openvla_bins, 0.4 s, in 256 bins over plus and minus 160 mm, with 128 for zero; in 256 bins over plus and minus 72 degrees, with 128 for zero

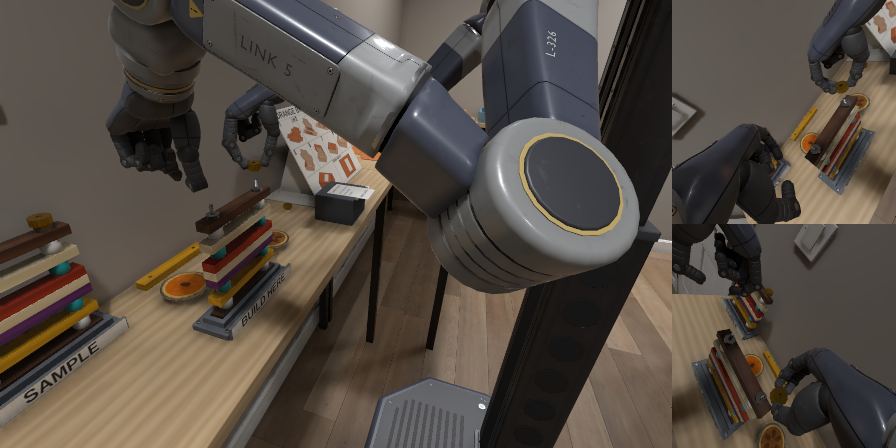R -141 -111 596, -2 90 44, -99 5 -16, 17, tips 15 31 124, 24 64 125, 6 63 125, -10 42 56, -22 42 51. L -187 -45 424, 3 88 48, 70 32 -64, 18, tips 17 -24 106, 17 -70 108, 6 -44 74, -10 -41 65, -21 -39 60. Base. Camera 412, 2 -90 -44

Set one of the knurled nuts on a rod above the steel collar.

129 141 127 128 128 128 6 128 128 128 128 128 128 128 128 128 128 128 128 128 128 128 128 128 128 128 128 128 48 128 128 128 128 128 128 128 128 128 128 128 128 128 128 128 128 128 128
